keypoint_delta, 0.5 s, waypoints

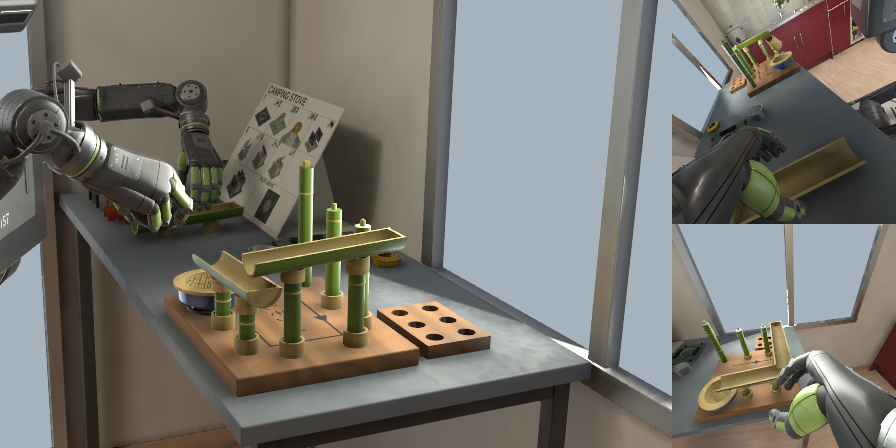R -230 335 1234, 1 77 64, 100 0 -1, 34, tips 15 22 125, 24 71 126, 6 71 126, -10 40 66, -21 39 59. L -294 507 1989, -17 98 -9, -48 0 88, 71, tips 15 -4 125, 21 -90 125, 4 -90 126, -13 -90 122, -28 -92 108. Base. Camera 582, 1 27 96, 100 -2 0

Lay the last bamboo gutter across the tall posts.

R500500500496500500505500499t500500500i500500500m499500500r500500500l500500500 L500526500498500504502500496t500500500i501499501m499500500r500500500l500501500 B500500500
